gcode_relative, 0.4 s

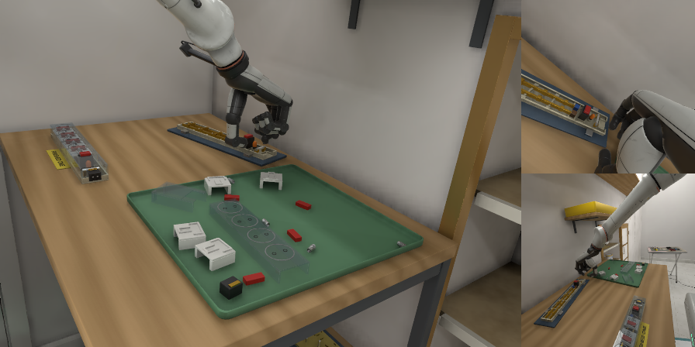R 704 18 45, 1 -3 -100, 99 11 1, 25, tips 23 35 155, 23 99 157, 9 62 105, -14 57 94, -30 55 85. Camera 207 -762 365, 51 77 -38, 85 -53 8

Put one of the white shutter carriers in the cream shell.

G91 G1 X-83.8 Y-67.6 Z10.0 A-4.9 B0.0 C-13.0 S25.6
